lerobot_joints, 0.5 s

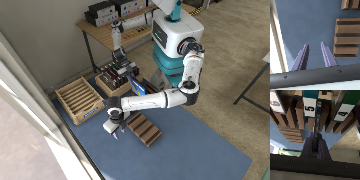R joints 74 19 -91 99 -79 51 139, 341 132 885, -25 63 -73, -93 -37 0, 14. L joints 99 55 -104 69 -83 86 -46, 538 440 928, 0 0 -100, -85 -52 0, 38. Torso joints 354. Base. Camera 565 794 1693, -20 -61 -77, -95 32 -1
{"right_j1.pos": 74.4, "right_j2.pos": 18.9, "right_j3.pos": -90.7, "right_j4.pos": 99.1, "right_j5.pos": -78.7, "right_j6.pos": 51.4, "right_j7.pos": 138.7, "right_grip.pos": 11, "left_j1.pos": 99.0, "left_j2.pos": 55.3, "left_j3.pos": -103.5, "left_j4.pos": 68.6, "left_j5.pos": -83.0, "left_j6.pos": 86.2, "left_j7.pos": -46.2, "left_grip.pos": 30, "t1.pos": 353.7, "forward.pos": 0.0, "left.pos": 0.0, "turn_left.pos": 0.0}

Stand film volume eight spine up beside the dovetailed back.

{"right_j1.pos": 77.2, "right_j2.pos": 19.2, "right_j3.pos": -88.9, "right_j4.pos": 100.7, "right_j5.pos": -77.0, "right_j6.pos": 53.4, "right_j7.pos": 141.0, "right_grip.pos": 8, "left_j1.pos": 99.1, "left_j2.pos": 55.3, "left_j3.pos": -103.5, "left_j4.pos": 68.7, "left_j5.pos": -83.0, "left_j6.pos": 86.2, "left_j7.pos": -46.2, "left_grip.pos": 30, "t1.pos": 353.8, "forward.pos": 0.1, "left.pos": 0.0, "turn_left.pos": 0.0}
